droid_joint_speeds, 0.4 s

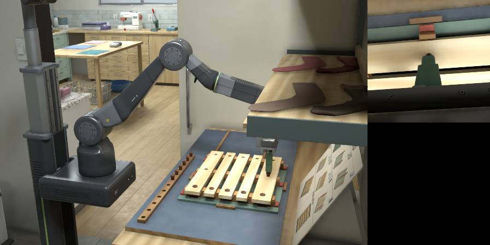R joints -5 56 50 0 74 5, 726 -12 84, 0 0 -100, 0 -100 0, 0. Torso joints 444. Base. Camera 858 -1387 685, -29 91 -30, 96 30 -2

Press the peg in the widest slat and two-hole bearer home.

[0.00, 0.02, 0.01, 0.00, -0.03, 0.00, 1.00, 0.000, 0.000, 0.000, 0.000]
